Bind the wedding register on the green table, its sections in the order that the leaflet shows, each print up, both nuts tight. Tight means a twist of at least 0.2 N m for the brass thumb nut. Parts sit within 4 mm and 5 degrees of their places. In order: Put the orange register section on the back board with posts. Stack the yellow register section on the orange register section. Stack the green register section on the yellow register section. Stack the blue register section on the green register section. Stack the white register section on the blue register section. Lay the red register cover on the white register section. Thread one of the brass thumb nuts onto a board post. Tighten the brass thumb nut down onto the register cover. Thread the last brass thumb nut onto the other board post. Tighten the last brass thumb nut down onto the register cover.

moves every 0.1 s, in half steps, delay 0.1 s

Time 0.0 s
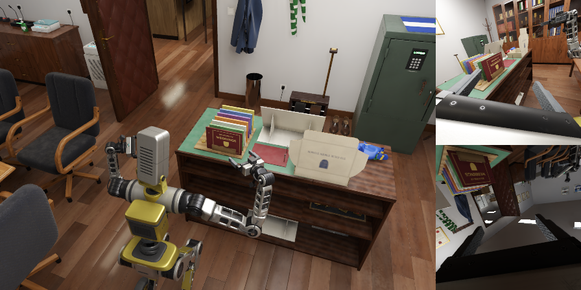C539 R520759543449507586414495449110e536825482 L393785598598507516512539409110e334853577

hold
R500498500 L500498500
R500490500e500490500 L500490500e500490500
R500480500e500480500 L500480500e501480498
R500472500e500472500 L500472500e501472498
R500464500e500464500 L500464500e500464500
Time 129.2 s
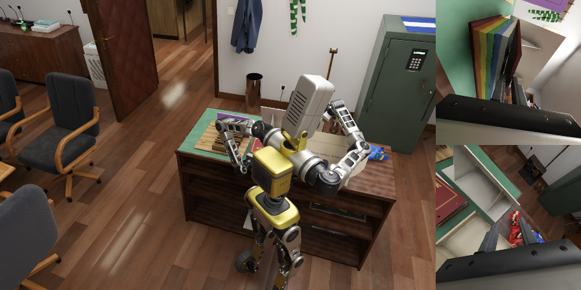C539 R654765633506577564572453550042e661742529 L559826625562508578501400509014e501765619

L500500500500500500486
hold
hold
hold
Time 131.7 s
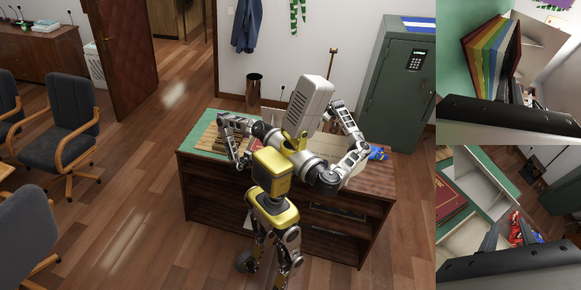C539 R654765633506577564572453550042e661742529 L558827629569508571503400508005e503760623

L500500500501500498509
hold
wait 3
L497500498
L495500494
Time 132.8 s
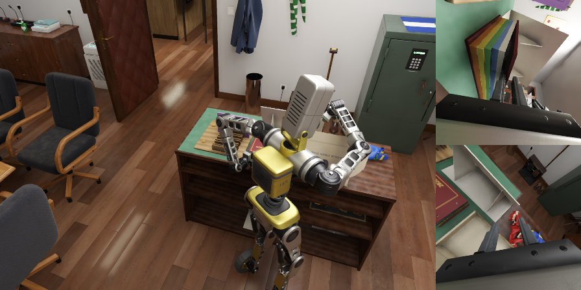C539 R654765633506577564572453550042e661742529 L555827626569507572502400508015e502761622

L487500486
L491500492
hold
hold
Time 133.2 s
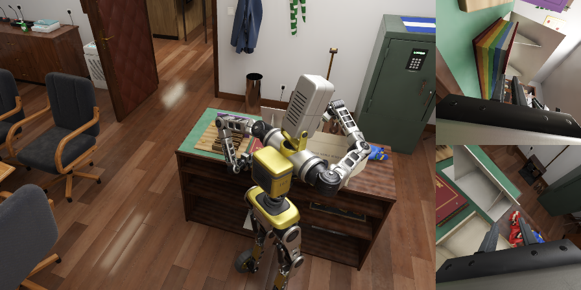C539 R654765633506577564572453550042e661742529 L553827624570507571502400508014e501762621

L500500500
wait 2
L502500501
L502502504
L501502506
L500500507
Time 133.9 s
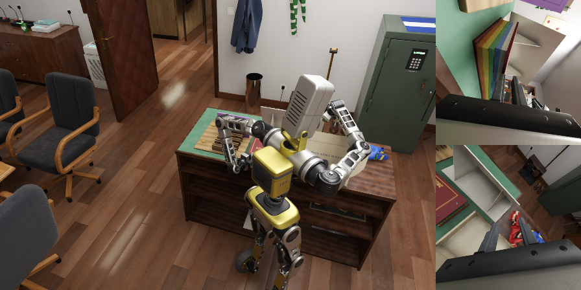C539 R654765633506577564572453550042e661742529 L553827625570507572502400508014e501762621

L500500507
L502500508
hold
hold
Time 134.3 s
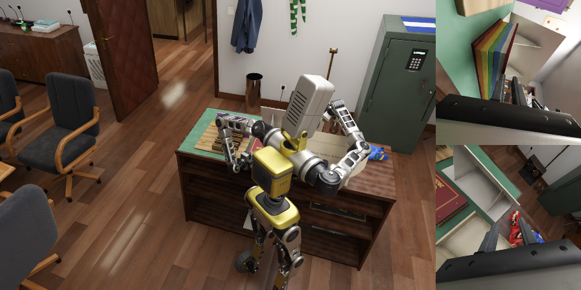C539 R654765633506577564572453550042e661742529 L553827626569507572502400508014e502761622

hold
R510496492499496494500 L495498497
R524490483499492487500 L490496490
R542482468494484477500 L482496480498500503500
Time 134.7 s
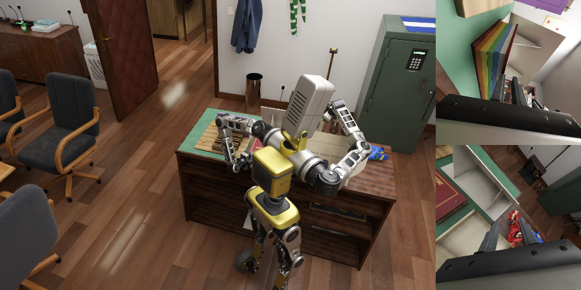C539 R657764631508577564569450552042e663742527 L552827625570507571502400508014e501761622

R557476457492476465500 L478498475493502510500
R567470452488472458500 L476506479487502518500
R572470448484470453500 L474512482483502525500
R568470447481468450500 L464510482481502531500
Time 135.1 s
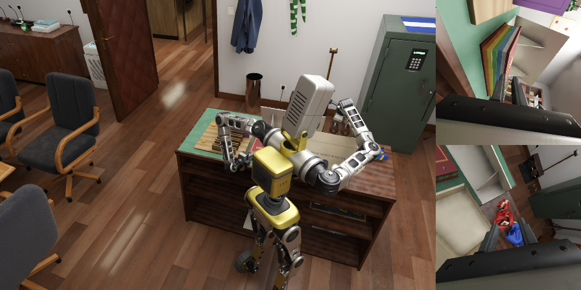C539 R671758620519578559538438569042e669736519 L546828620569523569515403517014e502756624

R564474447479466449500 L452504481479502537500
R561480447478466451500 L436498480478500538500
R560484444476466454500 L421492474480496540500
R558490438473466455500 L408486471483494539500
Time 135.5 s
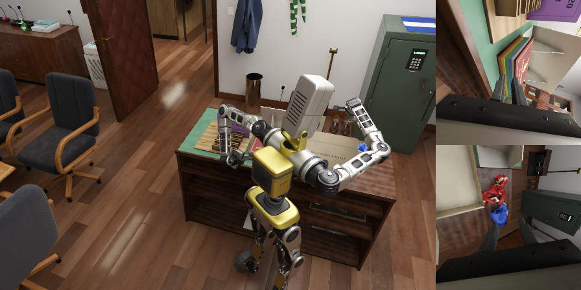C539 R684753608534578553495445583042e674730510 L532827616557552564542415531014e507746630

R555496431472464456500 L400482469483494539504
R552502424471460461500 L395478469483494539500
R550506418470458462500 L395474466485494539511
R543510410468458466500 L395472466485494539500
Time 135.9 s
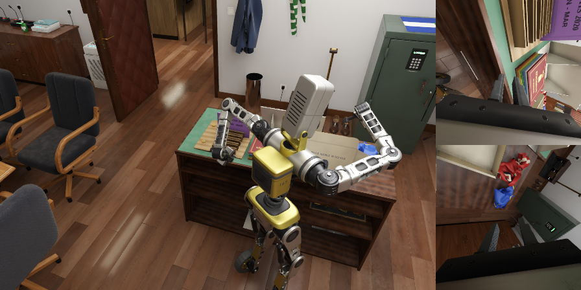C539 R697753589544576547451476584042e680728495 L506821607532576557566439545029e511741633

R535514407464458471500 L395470466487492537504
R524518405464456475500 L394466463487492537500
R514520403463454477500 L394464463488492538500
R502528402460454480500 L396464464488494538500
